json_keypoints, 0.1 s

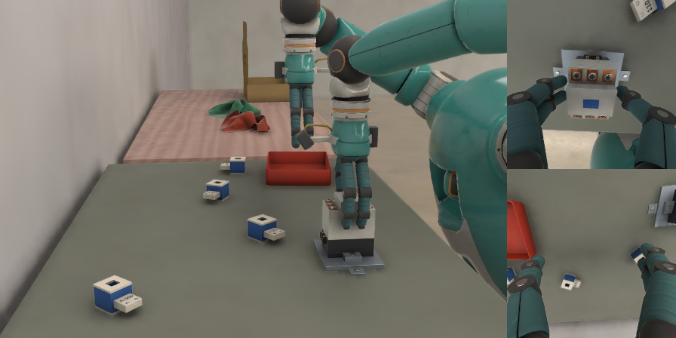R 439 10 1008, 0 0 -100, 0 100 0, 126, tips 0 -75 146, 12 74 147, -12 74 147. L 381 236 927, 0 1 -100, 5 -100 -1, 66, tips 0 42 146, 12 -41 147, -12 -41 146. Base. Camera 543 1149 1237, -1 -97 -26, -100 2 -1
{"right": {"points": [439.2, 9.9, 1127.9, 439.3, -63.0, 1007.8, 439.3, 83.1, 1008.0], "thumb": [0.0, -74.9, 145.6], "index": [11.5, 73.6, 146.7], "middle": [-11.5, 73.6, 146.7]}, "left": {"points": [381.4, 235.4, 1046.6, 383.4, 193.6, 926.3, 378.9, 279.3, 927.0], "thumb": [0.0, 42.1, 145.7], "index": [11.5, -40.7, 146.5], "middle": [-11.5, -40.7, 146.5]}, "base": [0.0, 0.0, 0.000]}

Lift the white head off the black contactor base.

{"right": {"points": [439.2, 10.2, 1127.9, 439.2, -62.8, 1007.8, 439.2, 83.3, 1007.9]}, "left": {"points": [381.6, 235.2, 1043.6, 383.8, 193.3, 923.3, 379.2, 278.8, 923.9], "thumb": [0.0, 42.0, 144.9], "index": [11.5, -40.5, 146.3], "middle": [-11.5, -40.5, 146.3]}, "base": [-0.1, -0.1, 0.000]}
